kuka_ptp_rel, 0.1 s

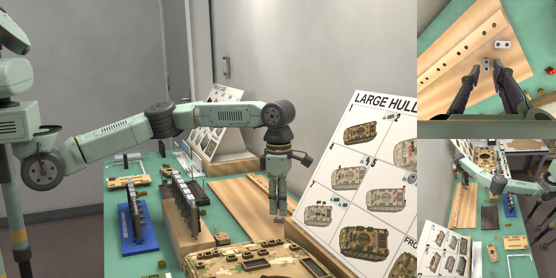R joints -10 106 96 61 74 93 -14, 829 -228 860, 0 0 -100, -59 -81 0, 28. Torso joints 566. Base. Camera 412 -1143 1275, 24 95 -22, 96 -26 -6

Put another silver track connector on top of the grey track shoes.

PTP_REL {A1 -0.26, A2 -0.39, A3 0.23, A4 0.59, A5 0.23, A6 -0.56, A7 -0.49}
